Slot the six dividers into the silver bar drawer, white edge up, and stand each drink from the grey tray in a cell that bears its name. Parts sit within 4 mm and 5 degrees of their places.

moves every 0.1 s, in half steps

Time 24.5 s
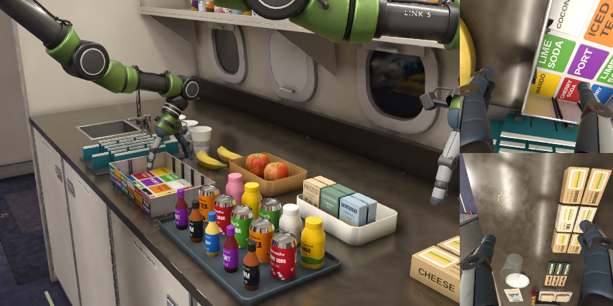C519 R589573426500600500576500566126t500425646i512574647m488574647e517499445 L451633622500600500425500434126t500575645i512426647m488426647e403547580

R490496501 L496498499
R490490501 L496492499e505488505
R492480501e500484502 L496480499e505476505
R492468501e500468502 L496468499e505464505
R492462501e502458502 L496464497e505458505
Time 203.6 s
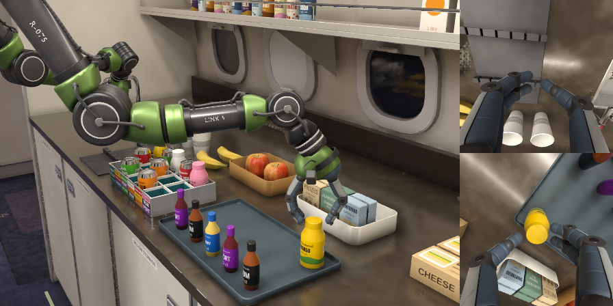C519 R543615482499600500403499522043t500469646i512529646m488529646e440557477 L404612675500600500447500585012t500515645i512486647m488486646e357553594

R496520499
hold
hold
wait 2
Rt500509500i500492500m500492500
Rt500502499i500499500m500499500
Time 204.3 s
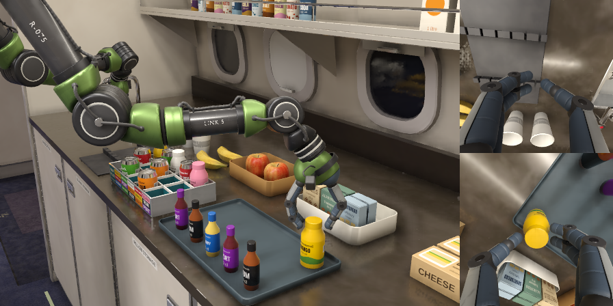C519 R543617482500600500403500522040t500471646i512528646m488528646e439557477 L404612675500600500447500585012t500515645i512486647m488486646e357553594

Rt500508498i500495499m500495499
Rt500505500i500496500m500496500
R498498498t500504501
Rt500497501i500501501
Rt500505498i500498499m500498499
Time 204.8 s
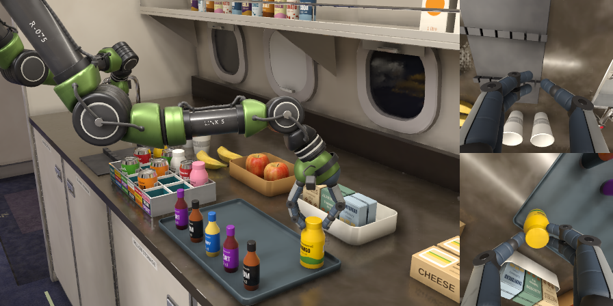C519 R543617481500600500403500522031t500475646i512524647m488523646e439557476 L404612675500600500447500585012t500515645i512486647m488486646e357553594

Rt500512496i500493498m500493498
Rt500515494i500490497m500491497
R498498500t500510497i500492498m500493498
R498492500t500511497i500491498m500491498
R498478500i500490498
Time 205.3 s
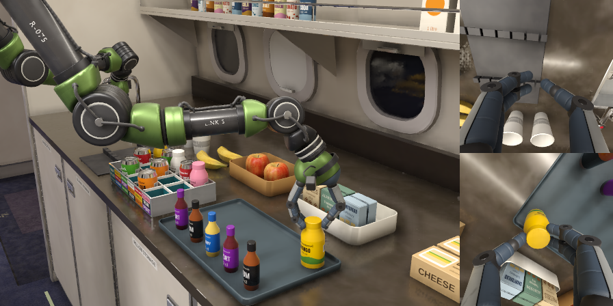C519 R543617481500600500403500522028t500478644i512523646m488523646e439557476 L404612675500600500447500585012t500515645i512486647m488486646e357553594

R495454503
R489426509t500511496i500490497m500490497
R475404523t500512496
R456394544t500514495i500488496m500488496
R435402566t500515495i500487496m500487496
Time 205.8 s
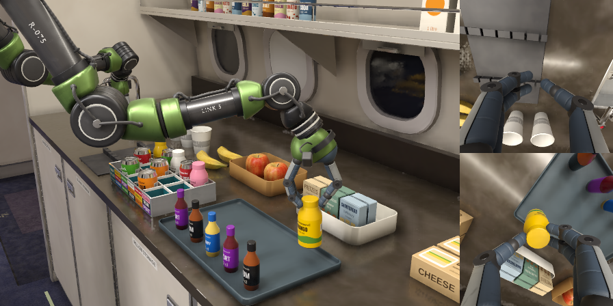C519 R540604484500600500403500522028t500478645i512523646m488523646e437558477 L404612675500600500447500585012t500515645i512486647m488486646e356553594

R418418584
R406440596
R401456604
R397472607
R397482607
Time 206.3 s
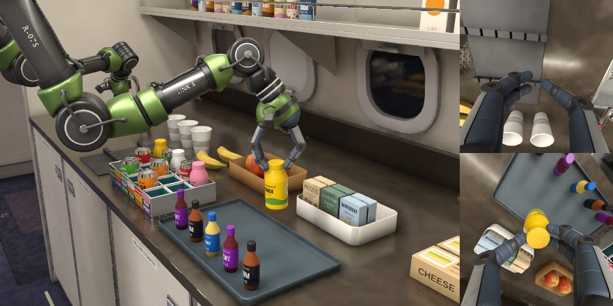C519 R525592501500600500403500522027t500478645i512523646m488523646e427562482 L404612675500600500447500585012t500515645i512486647m488486646e357553594

R395488607502500502500
R397492607
R395494607
R397494607
R397494607500500502500
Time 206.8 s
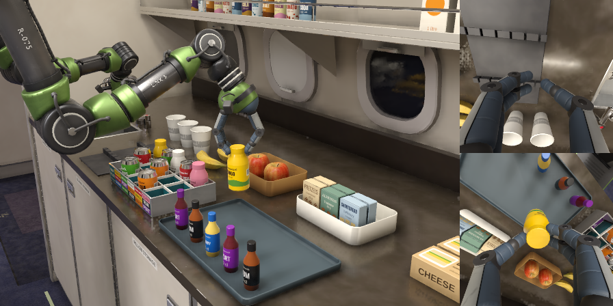C519 R502590525500600500403500522027t500478645i512523646m488523646e417565486 L404612676500600500447500585012t500515645i512486647m488486646e357553594

R397492607
R397492607
R397492605502500502500
R397494605
R397494605
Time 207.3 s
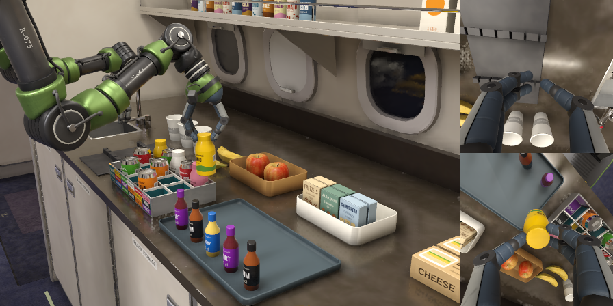C519 R482589547499600500403499523027t500478645i512523646m488523646e412565491 L404612676500600500447500585012t500515645i512486647m488486646e357553594

R397494605
R397492605
R404492598
R416494585
R434494568
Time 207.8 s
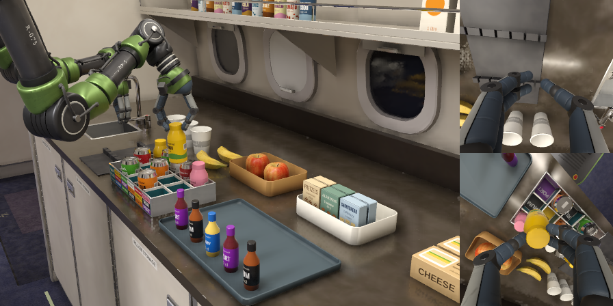C519 R463588568499600500403499523027t500478645i512523646m488523646e409563499 L404612676500600500447500585012t500515645i512486647m488486646e357553594

R453494546
R470496526
R484496512502500502500
hold
hold
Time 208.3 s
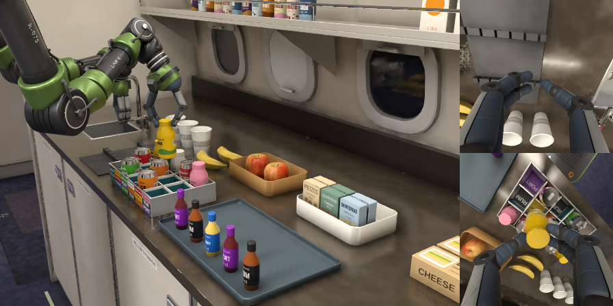C519 R456588575498600501403498523027t500478645i512523646m488523646e409562503 L403612676500600500447500585012t500515645i512486647m488486646e357553594

hold
hold
hold
R501498496
R501498494
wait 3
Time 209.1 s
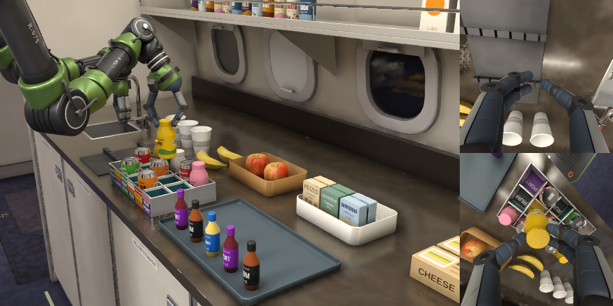C519 R456588574498600501403498523027t500478645i512523646m488523646e409562503 L404612676500600500447500585012t500515645i512486647m488486646e357553594

hold
R500510498
R500526498498500502500
R500552498
R500576498
R499600496
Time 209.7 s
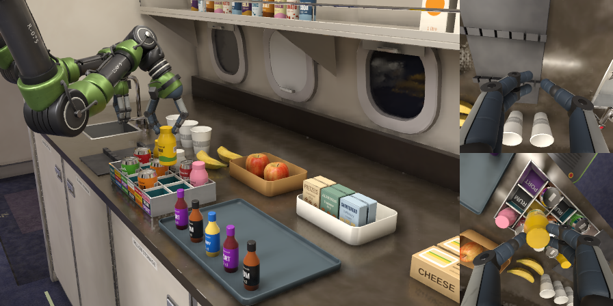C519 R457595575497600500403497523027t500478645i512523646m488523646e408563502 L403612676500600500447500585012t500515645i512486647m488486646e357553594

R499612496
R499606496
R498588498
R498562498
R498540498
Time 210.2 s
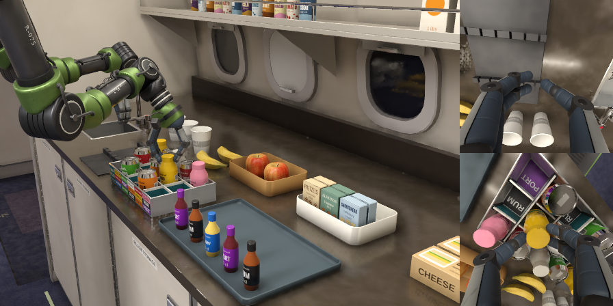C519 R457613575497600499403497523027t500478645i512523646m488523646e407564499 L404612676500600500447500585012t500515645i512486647m488486646e357553594

hold
hold
hold
hold
R501500496t500508498i500494498m500493498
R500502498t500500499i500499500m500499500
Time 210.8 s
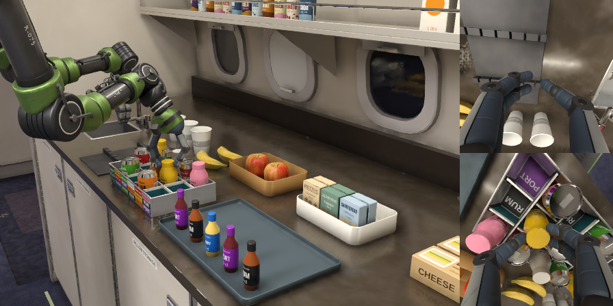C519 R456617575497600500403497523028t500478645i512523646m488523646e407564499 L403612676500600500447500585012t500515645i512486647m488486646e357553594

Rt500499500i500502500m500502500
R498500498t500497500i500503500m500503500
R498488498t500497500i500504500m500504500
R499474496t500495500i500505500m500505500
R504456488t500495500
R509448475t500496501
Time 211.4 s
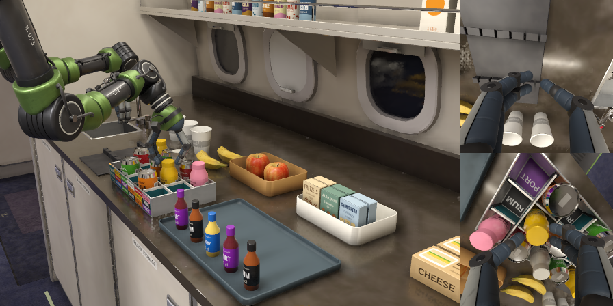C519 R457614574497600500403497523040t500472645i512529647m488528646e407564499 L404612676500600500447500585012t500515645i512486647m488486646e357553594

R523452447500502500500
R537462418
R549476394500504500500
R557486379
R560492371500504498500
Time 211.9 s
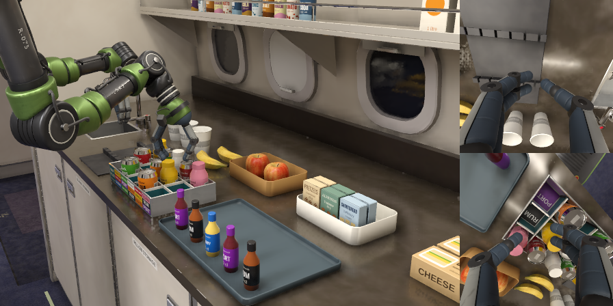C519 R464607559497600500403497524043t500469646i512530647m488529646e406566489 L403612676500600500447500585012t500515645i512486647m488486646e357553594

R560496369500504498500
R558498369498504498500
R558498369498504498500
R558498369498504498500
R560500369498504498500
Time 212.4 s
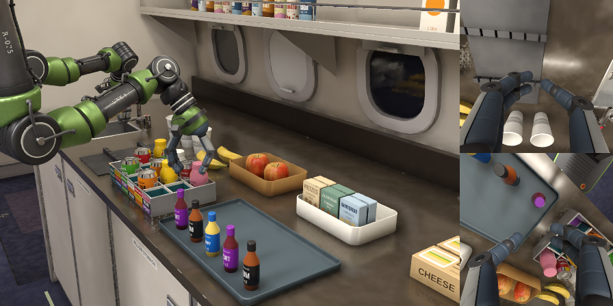C519 R476607533498600500404498527043t500469646i512530647m488529646e401568477 L404612676500600500447500585012t500515645i512486647m488486646e357553595

R560500369498504498500
R560500369500504498500
R560498369500506498500
R558498369
R558498369498504498500
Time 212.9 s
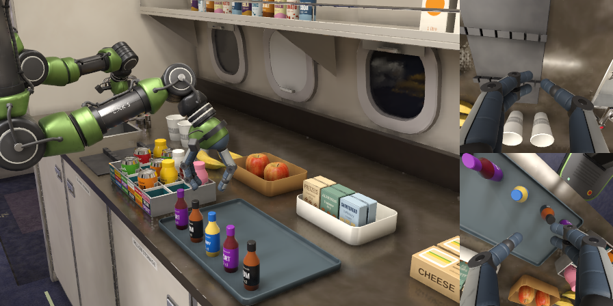C519 R488607507498600501405498530043t500469646i512530647m488529646e397568473 L404612676500600500447500585012t500515645i512486647m488486646e357553595

R558498371498504498500
R560500371498504498500
R560500371498506498500
R560500369
R558498373498504498500
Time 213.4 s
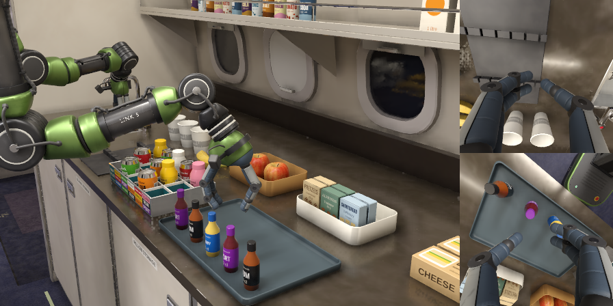C519 R501607481499600500405499533043t500469646i512530647m488529646e401568473 L404612676500600500447500585012t500515645i512486647m488486646e357553595

R552498384498504498500
R544498399
R533498424
R521498446500502498500
R512498471
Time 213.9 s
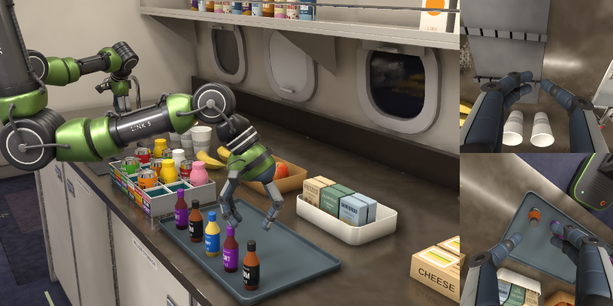C519 R510607462500600500406499534043t500469646i512530647m488529646e408567472 L404612675500600500447500585012t500515645i512486647m488486646e357553595

R504498486
hold
hold
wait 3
R496498501
hold
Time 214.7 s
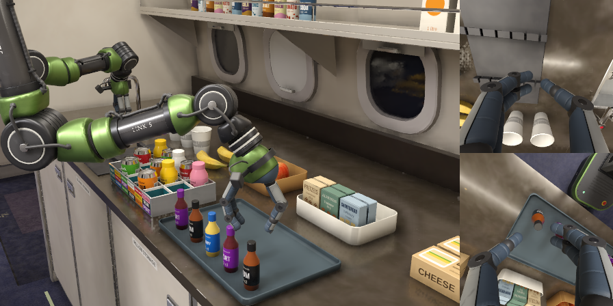C519 R510607461500600500406500535043t500469646i512530647m488529646e409567471 L404612675500600500447500585012t500515645i512486647m488486646e357553595

hold
hold
hold
R498508500t500505500i500495500m500495500
R496518499
R496536499t500505500i500495500
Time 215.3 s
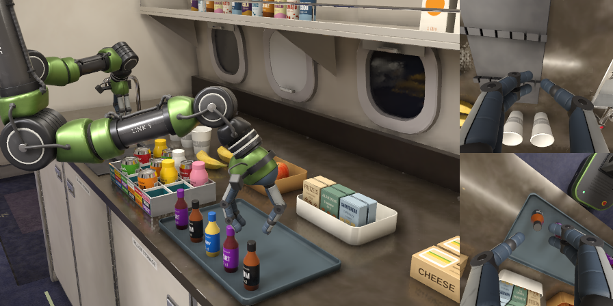C519 R510609461500600500406500535035t500474646i512526647m488525646e409567471 L404612675500600500447500585012t500515645i512486647m488486646e357553595

R496550499t500505500i500495500m500496500
R496556497t500503499i500498500m500498500
R498554498t500513496i500491498m500491498
R498544498t500503499i500498500m500498500
R498532500t500511497i500491498m500492498
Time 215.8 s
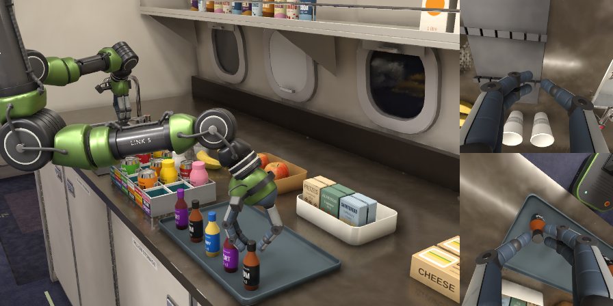C519 R510619461500600500406500535020t500483644i512519646m488519646e407568471 L404612675500600500447500585012t500515645i512486647m488486646e357553595

Rt500495502i500502501m500502501
hold
hold
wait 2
Rt500504500i500496500m500496500
Ri500495500
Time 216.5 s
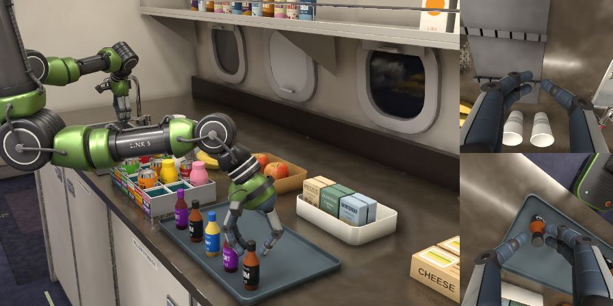C519 R510620461500600500406500535024t500479645i512520647m488520646e407568471 L404612675500600500447500585012t500515645i512486647m488486646e357553595

Rt500505500i500495500m500496500
Rt500504500i500495500m500496500
Rt500504500i500495500m500496500
Rt500504500i500495500m500496500
Rt500505500i500495500m500495500
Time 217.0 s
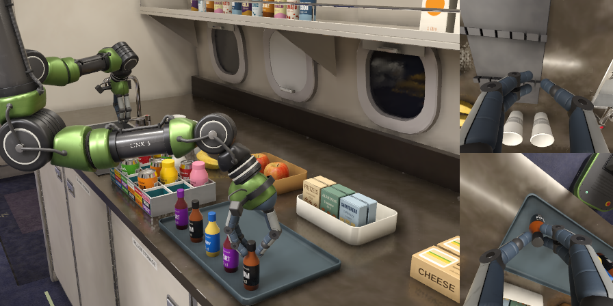C519 R510620461500600500406500535012t500485645i512513647m488514646e407568471 L404612675500600500447500585012t500515645i512486647m488486646e357553595

Rt500499500i500500499
Rt500501500i500498499m500499500
Rt500505498i500495498m500498499
Rt500510496i500493498m500496498
Rm500495498
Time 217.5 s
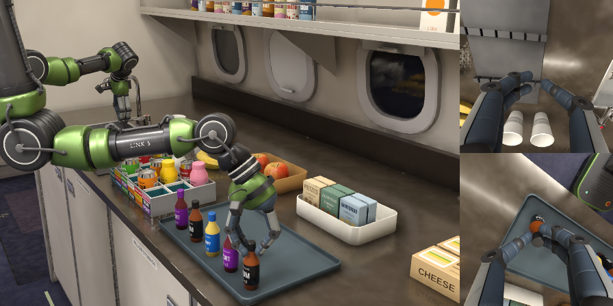C519 R510620461500600500406500535009t500487645i512512647m488512646e407568471 L404612675500600500447500585012t500515645i512486647m488486646e357553595

R498496498t500508497
R498486498i500493498
R498470500
R498440502
R495412505
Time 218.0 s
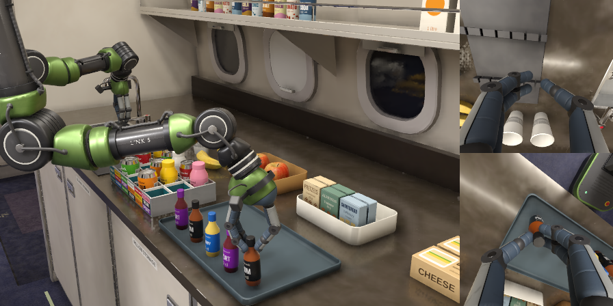C519 R510617461500600500406500535008t500487645i512512647m488512646e407568471 L404612675500600500447500585012t500515645i512486647m488486646e357553595

R489388519
R478378539500498500500t500508497i500492497m500494498
R467390568t500509496i500491496m500493497
R455410595500496502500t500510496i500490496m500492497
R444442614
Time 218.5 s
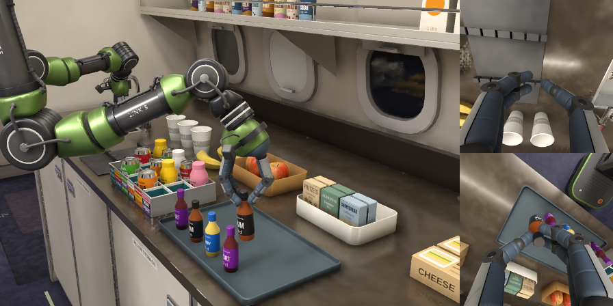C519 R506595470500600500406500534007t500488645i512512647m488512646e407568473 L404612675500600500447500585012t500515645i512486647m488486646e357553595

R439466625501494504500
R436484631m500493497
R435492635502494502500
R437498635502494502500
R437498635
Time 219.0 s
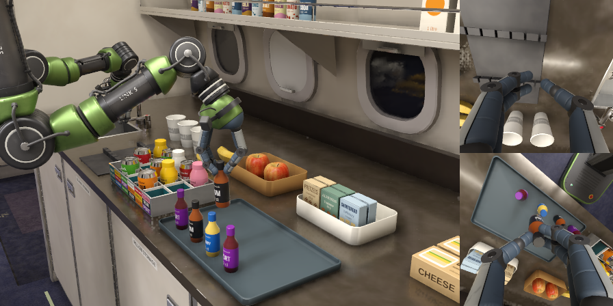C519 R494591496499600500405499530007t500488645i512512647m488512646e402568475 L404612676500600500447500585012t500515645i512486647m488486646e357553595

R438500633502496502500
R435498635502496502500
R435500635502494502500
R437498635502494502500
R438498633502494502500
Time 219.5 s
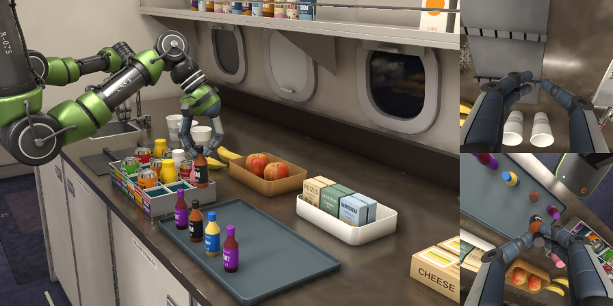C519 R482591524498600500404498527007t500488645i512512647m488512646e403568478 L404612676500600500447500585012t500515645i512486647m488486646e357553595

R438498633502494502500
R436498633
R438500631502496502500
R444498617502496502500
R452498598502496502500
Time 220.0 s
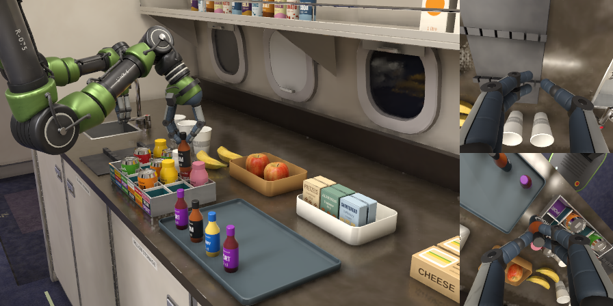C519 R470591551497600500403497524007t500488645i512512647m488512646e407566489 L404612676500600500447500585012t500515645i512486647m488486646e357553594

R464498572502496502500
R476498545t500507497i500492497m500494498
R487498522t500506498i500493497m500495498
hold
R498498502
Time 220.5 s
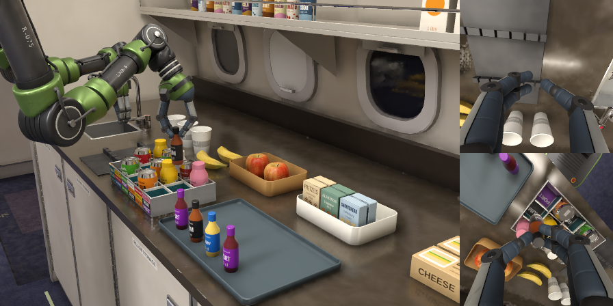C519 R465591561496600500403496522008t500487645i512512647m488512646e409565494 L403612676500600500447500585012t500515645i512486647m488486646e357553594

hold
hold
R500510498
R500526498
R500552498
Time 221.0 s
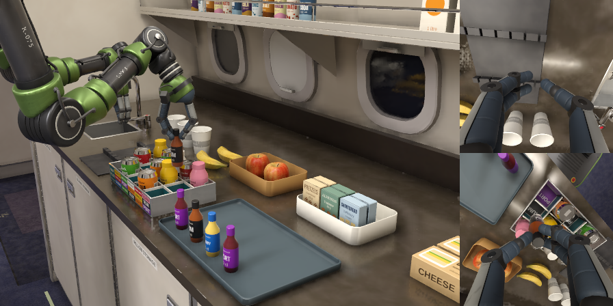C519 R465593561496600501403496522008t500487645i512512647m488512646e409565494 L404612676500600500447500585012t500515645i512486647m488486646e357553594

R498576498
R498600498
R498612498500500500500
R498606498t500508497m500494498
R498588498t500509496i500492497m500493497
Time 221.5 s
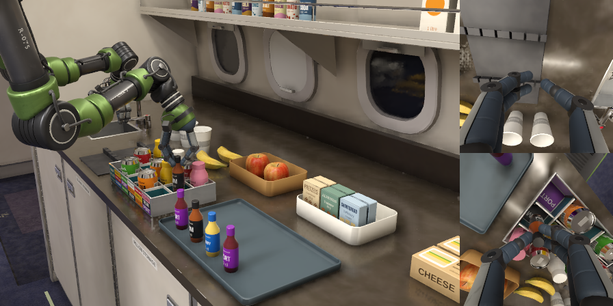C519 R465613561496600500403496522008t500487645i512512647m488512646e407566491 L404612676500600500447500585012t500515645i512486647m488486646e357553594

R499562496t500510496i500491497
R499540496
hold
R498508498t500506498i500493497m500495498
hold
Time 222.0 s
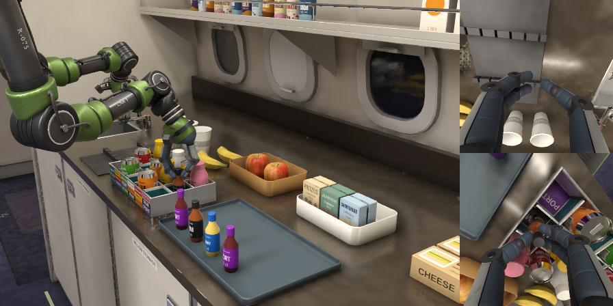C519 R465620561496600500403496522008t500487645i512512647m488512646e406566490 L404612676500600500447500585012t500515645i512486647m488486646e357553594

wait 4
R501498496
hold
hold
hold
Rt500505498i500495498m500497498
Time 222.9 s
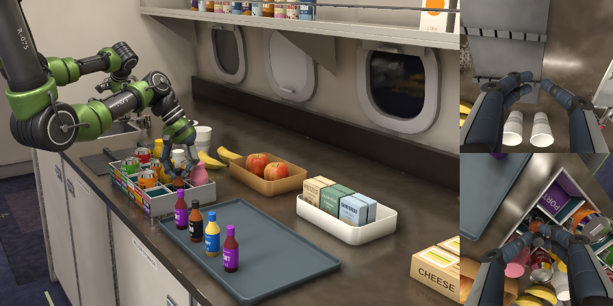C519 R465620561496600500403496522008t500487645i512512647m488512646e406566490 L404612676500600500447500585012t500515645i512486647m488486646e357553594

R498500498t500502500i500498500m500499500
R498502498t500499500i500501500m500501500
R498500498t500498500i500502500m500502500
R498488498t500496500i500503500m500503500
R501470496t500496500i500504500m500504500
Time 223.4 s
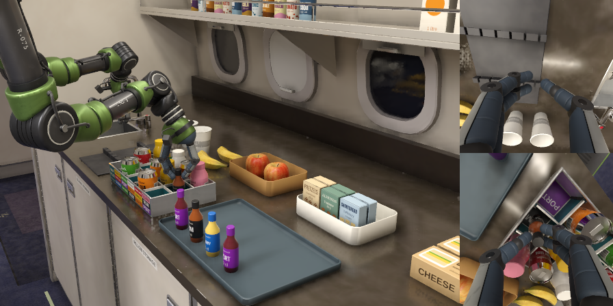C519 R465620561496600500403496522013t500484645i512514647m488514646e406566490 L403612676500600500447500585012t500515645i512486647m488486646e357553594

R501448496t500493500i500508500m500507500
R504434488t500495500i500506500
R513438465
R525448435
R539466404
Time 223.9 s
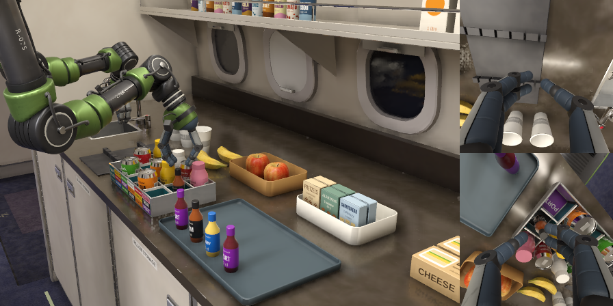C519 R467609555496600501403496522026t500478645i512521647m488521646e406566488 L403612676500600500447500585012t500515645i512486647m488486646e357553594

R548478381498500498500
R554490368
R555494362
R555498360500500498500
R555498362501500496500
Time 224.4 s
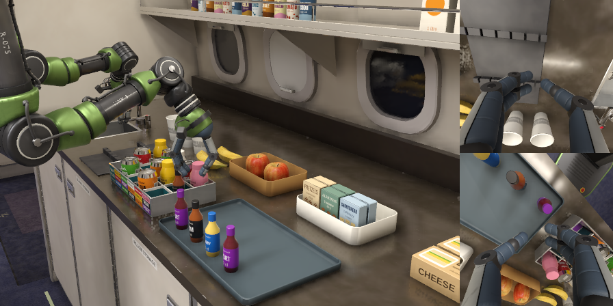C519 R478607529496600501403496522026t500478646i512521647m488521646e401568477 L404612675500600500447500585012t500515645i512486647m488486646e357553594

R555498362
R555498362499500496500
R555498360
R557500362
R555500362499500496500
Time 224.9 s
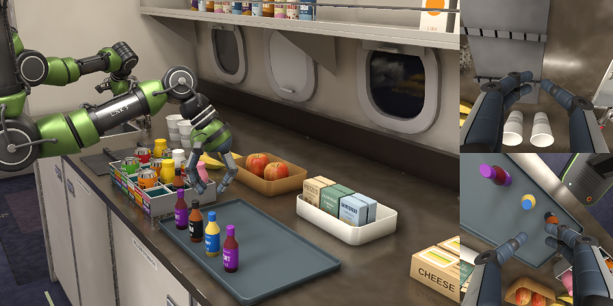C519 R490607502498600501402498522026t500478646i512521647m488521646e396568472 L404612676500600500447500585012t500515645i512486647m488486646e357553595

R555500364
R549498375
R543498391
R531498417
R522498442
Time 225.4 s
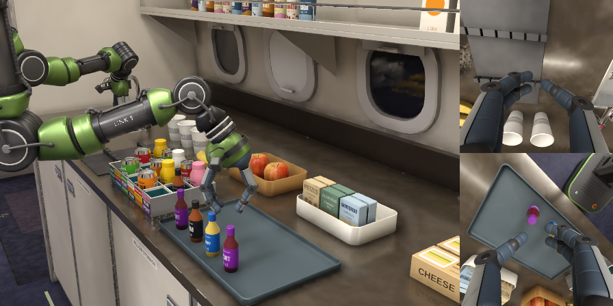C519 R499607480499600501402499522026t500478646i512521647m488521646e398568472 L404612675500600500447500585012t500515645i512486647m488486646e357553595

R513498467
hold
hold
hold
hold
R496508497t500502499i500498499
